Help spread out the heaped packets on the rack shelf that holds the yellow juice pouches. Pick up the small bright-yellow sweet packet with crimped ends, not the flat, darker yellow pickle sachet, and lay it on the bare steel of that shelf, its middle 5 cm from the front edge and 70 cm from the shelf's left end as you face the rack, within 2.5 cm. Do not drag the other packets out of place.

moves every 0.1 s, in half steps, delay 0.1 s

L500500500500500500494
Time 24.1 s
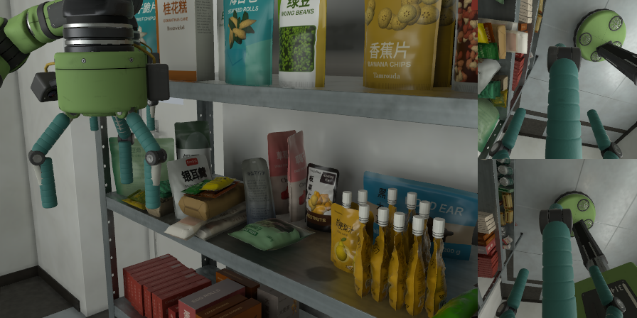C513 R468536368500600500494500400102e438493306 L449533468500600500495500400102e386496488

L504502504504502499500
L509506508508506497488
L520514517515512493500
L530520524524518490492
L540526530531522485500
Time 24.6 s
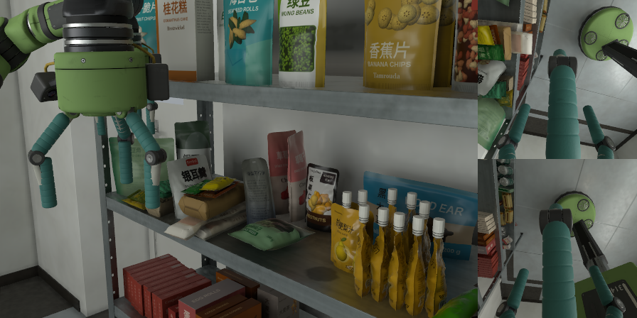C513 R468536368500600500494500400102e438493306 L451534469502600505491505401087e386496488

L544528535535524484493
L546530536538526484500
L546530539539526482493
L546530539539526482500
L546530539538526481497
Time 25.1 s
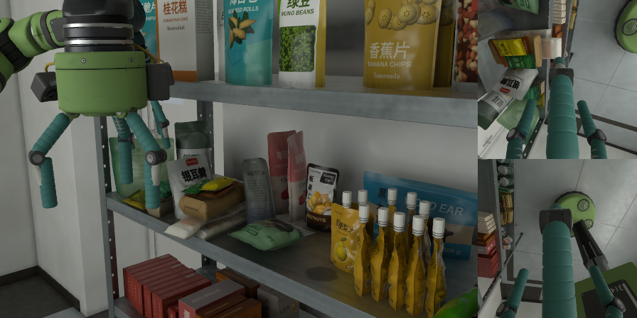C513 R468536368500600500494500400102e438493306 L460540476516595528476531408069e388496488

L547528537536526482500
L547528537536526482500
L547528537536526482500
L549532539538526484500
L554538542536526482500
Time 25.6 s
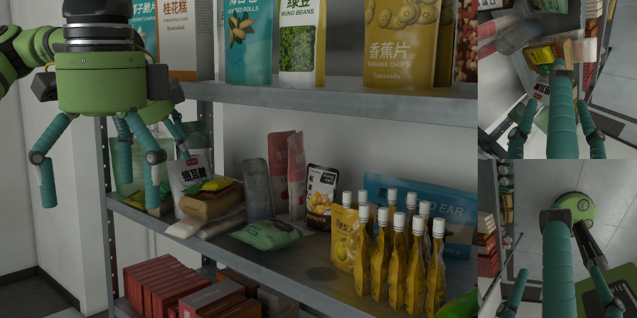C513 R468536368500600500495500400102e438493306 L469546484533582547466557425067e389499490

L560548550535524484500
L559554551527518487500
L553554549
L537540536
L520524522
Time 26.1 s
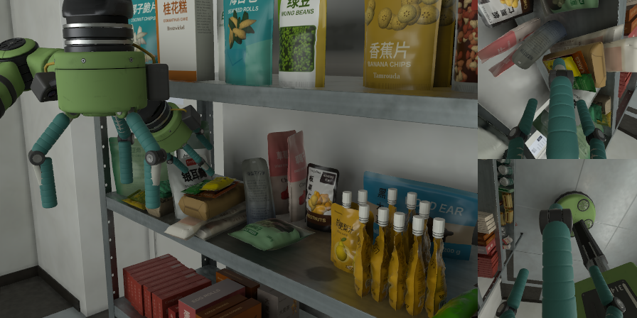C513 R468536368500600500495500400102e438493306 L481556494546568556463573442067e392505493

hold
L499502501500500500500
hold
hold
L514504517
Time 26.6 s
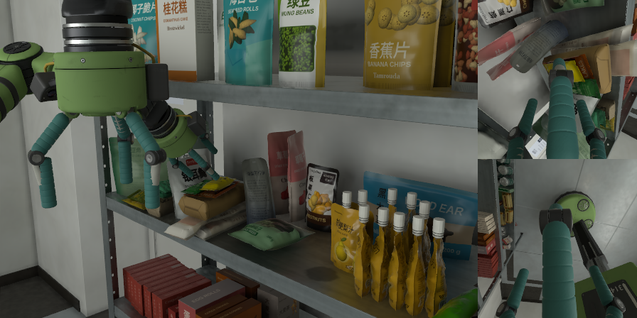C513 R468536368500600500494500400102e438493306 L482558495547568557463573443067e394507494

L529508531
L540514545
L539522546
L529530533
L516534518
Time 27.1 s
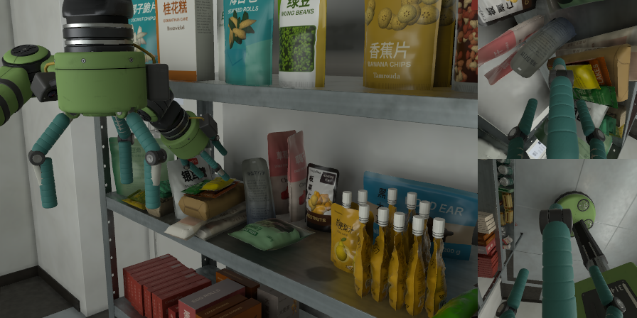C513 R468536368500600500495500400102e438493306 L487560501546568556463573442067e397508494

L506526506
L501516501
L500506500
hold
L500502500
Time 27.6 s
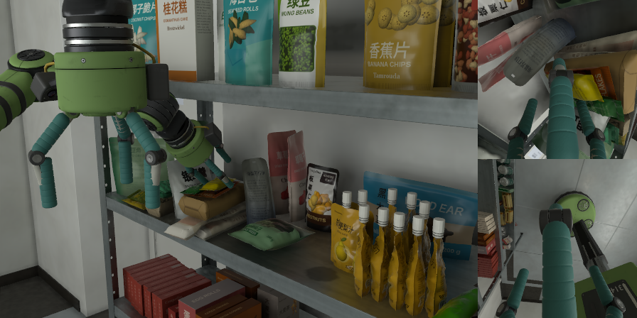C513 R468536368500600500494500400102e438493306 L489564504546568557463573443067e398510495

L500502500500500500460
L500500500500500500460
L500500500500500500460
L500500500500500500473
hold
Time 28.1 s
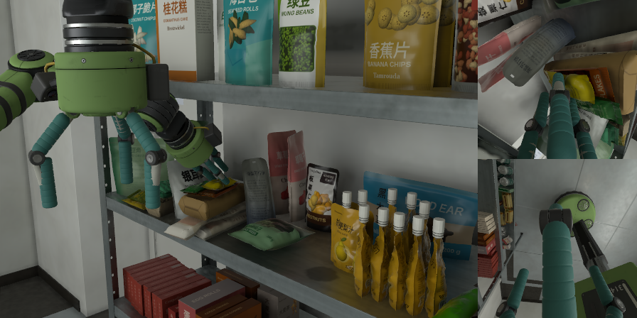C513 R468536368500600500494500400102e438493306 L489565504546568557463573443027e398510495

hold
L500498500
L497488497
L493476493
L484470482
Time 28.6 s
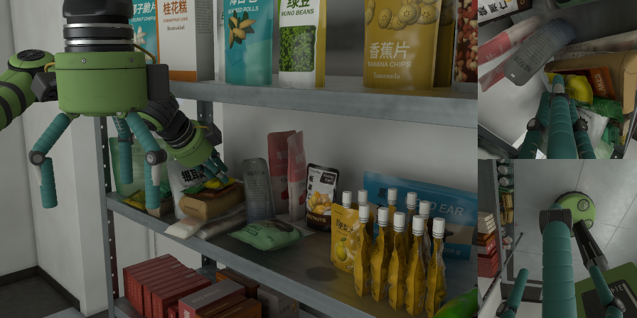C513 R468536368500600500494500400102e438493306 L489564503546568557463573443022e398510495

L475472471
L470478465
L471486467
L480492478
hold
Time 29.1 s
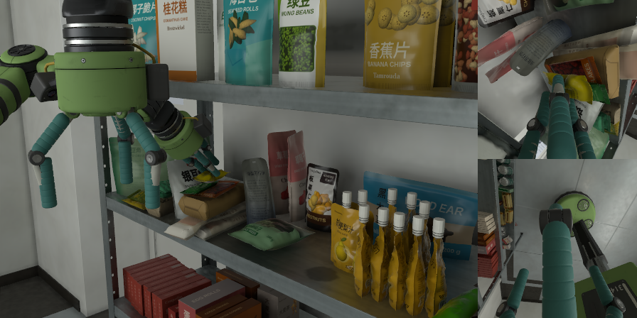C513 R468536368500600500494500400102e438493306 L484559498547568556463573443022e395508494

hold
hold
L512500479499506501500
L526500453500510503500
L544500420499516504500
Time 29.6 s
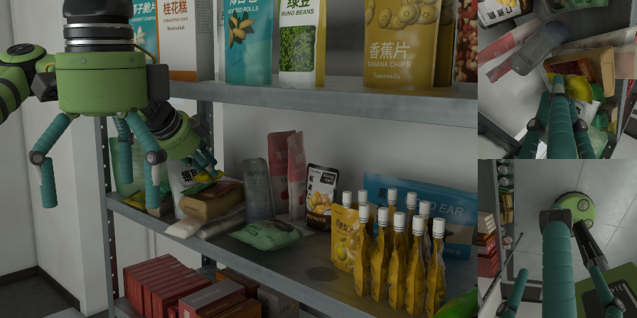C513 R468536368500600500494500400102e438493306 L484559496547568556462573443022e395507494

L561504397499520507500
L576512387499524507500
L589522385497528509500
L597534394496528507500
L602542401496528507500
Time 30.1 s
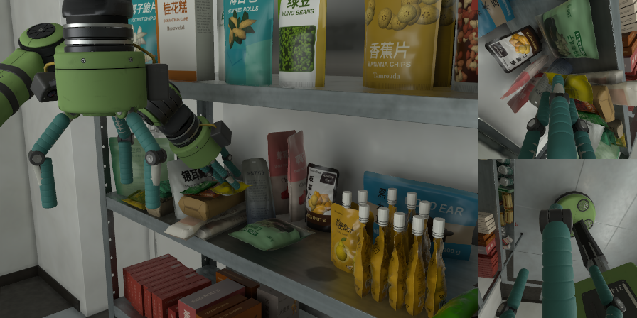C513 R468536368500600500494500400102e438493306 L498561476551571549451570449022e410499485

L605546406496528507500e601508436
L605550412496528507500e597526443
L602558421497526506500e593548453
L594570435499522504500e584560459
L577582458e573564465
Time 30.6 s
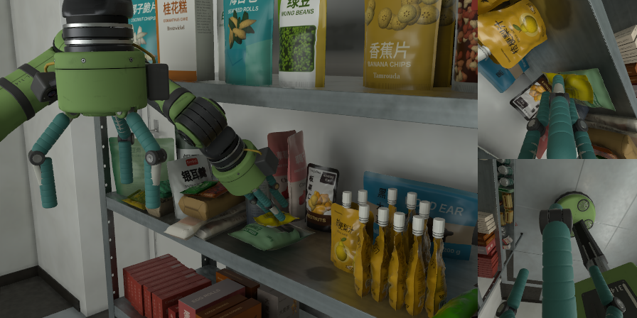C513 R468536368500600500494500400102e438493306 L518571458555575537438566458022e431500472

L559588479
L535578495
L518560501499502499500
L506534503
hold
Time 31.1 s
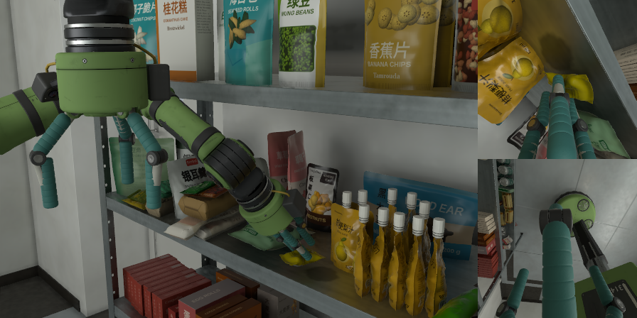C513 R468536368500600500494500400102e438493306 L528587453555576534436565460022e443511466

hold
hold
hold
L501500501500500500540
L500500500500500500540
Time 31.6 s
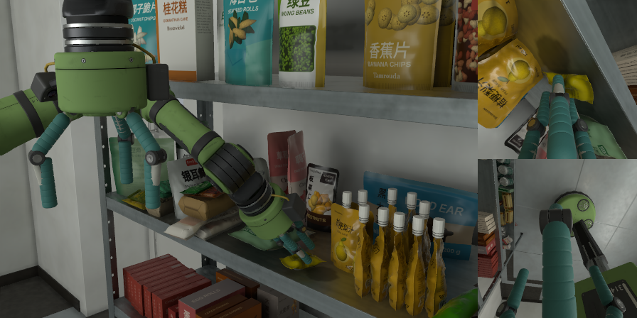C513 R468536368500600500494500400102e438493306 L528588454556576534436565460022e443512466

L500500500500500500540
L500500500500500500523
L500500500
hold
L500498500
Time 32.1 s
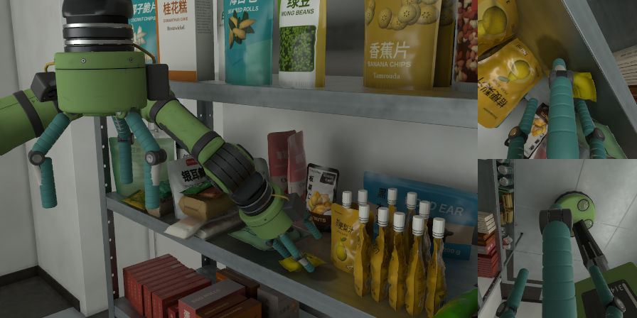C513 R468536368500600500494500400102e438493306 L528588454556576534436565460066e443512466

L497482497
L490464493
L477446483
L461440471
L440438453
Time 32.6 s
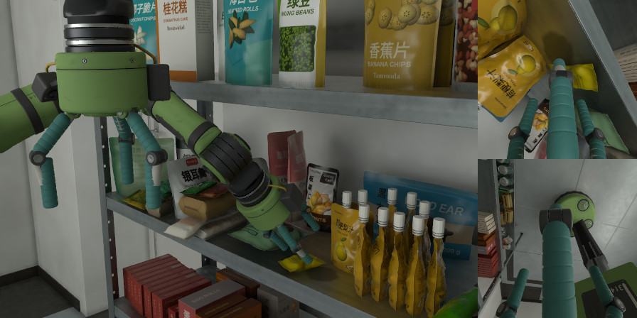C513 R468536368500600500494500400102e438493306 L526582452556576534436565460066e442509467

L423442439e470464510
L411442428e472470512
L407444424e475470506
L407444424e479466496
L410446426e486476495
